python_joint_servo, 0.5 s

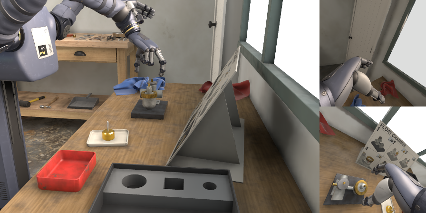R joints 123 22 -117 105 79 -76 102, 552 -81 169, 0 0 -100, 94 -34 0, 84, tips 15 -4 124, 23 93 126, 6 98 125, -10 40 66, -22 39 60. L joints -24 133 49 142 55 -93 172, 489 242 346, 86 -15 -50, -29 -93 -23, 96, tips 15 12 123, 21 -106 124, 4 -106 125, -13 -107 122, -28 -104 102. Torso joints 573. Base. Camera 719 -1099 396, -12 94 -33, 99 13 1
right.servo_j([2.149, 0.389, -2.044, 1.838, 1.384, -1.322, 1.786])
right.gripper.move(0.084)
right.move_thumb(0.015, -0.004, 0.124)
right.move_index(0.023, 0.093, 0.126)
right.move_middle(0.006, 0.098, 0.125)
right.move_ring(-0.010, 0.040, 0.066)
right.move_little(-0.022, 0.039, 0.060)
left.servo_j([-0.421, 2.329, 0.850, 2.476, 0.952, -1.621, 3.011])
left.gripper.move(0.096)
left.move_thumb(0.015, 0.012, 0.123)
left.move_index(0.021, -0.106, 0.124)
left.move_middle(0.004, -0.106, 0.125)
left.move_ring(-0.013, -0.107, 0.122)
left.move_little(-0.028, -0.104, 0.102)
torso.move(0.573)
base.move(0.000, 0.000, 0.000)

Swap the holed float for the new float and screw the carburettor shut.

right.servo_j([2.114, 0.384, -2.061, 1.848, 1.341, -1.306, 1.822])
right.gripper.move(0.076)
right.move_thumb(0.015, 0.003, 0.125)
right.move_index(0.023, 0.092, 0.126)
right.move_middle(0.006, 0.091, 0.125)
right.move_little(-0.021, 0.039, 0.060)
